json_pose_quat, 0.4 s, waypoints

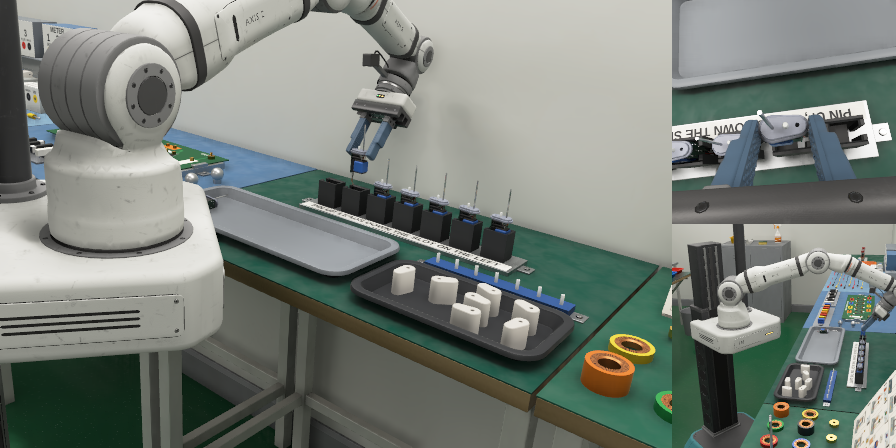R 482 419 930, -50 -36 -79, -54 84 -4, 38. Base. Camera 97 -739 1212, 27 90 -33, 96 -26 7
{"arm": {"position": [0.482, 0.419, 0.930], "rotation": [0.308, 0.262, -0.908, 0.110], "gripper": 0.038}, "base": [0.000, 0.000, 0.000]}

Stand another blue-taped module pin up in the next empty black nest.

{"arm": {"position": [0.481, 0.420, 0.914], "rotation": [0.303, 0.264, -0.910, 0.103], "gripper": 0.032}}
